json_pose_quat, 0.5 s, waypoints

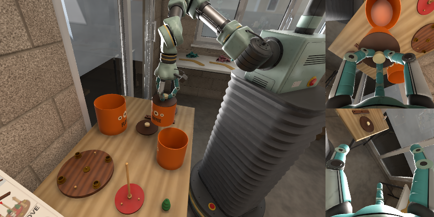R 417 -115 1102, 28 77 -57, 95 -13 29, 142, tips 0 -82 147, 71 41 147, -71 41 147. L 141 523 1038, 1 1 -100, -72 70 0, 23, tips 0 18 146, 18 -10 145, -16 -9 145. Base. Camera -377 776 1366, 74 -36 -56, -39 -92 7
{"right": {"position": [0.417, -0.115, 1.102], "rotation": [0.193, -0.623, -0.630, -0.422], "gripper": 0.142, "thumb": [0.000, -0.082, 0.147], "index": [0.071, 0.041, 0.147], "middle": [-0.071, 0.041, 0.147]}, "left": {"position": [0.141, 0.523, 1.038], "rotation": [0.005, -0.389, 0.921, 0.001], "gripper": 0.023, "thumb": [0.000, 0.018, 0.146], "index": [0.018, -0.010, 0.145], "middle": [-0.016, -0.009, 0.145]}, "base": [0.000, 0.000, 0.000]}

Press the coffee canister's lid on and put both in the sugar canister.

{"left": {"position": [0.051, 0.514, 1.032], "rotation": [0.002, -0.478, 0.879, 0.000], "gripper": 0.008, "thumb": [0.000, -0.010, 0.129], "index": [-0.015, 0.009, 0.120], "middle": [0.018, 0.011, 0.118]}}
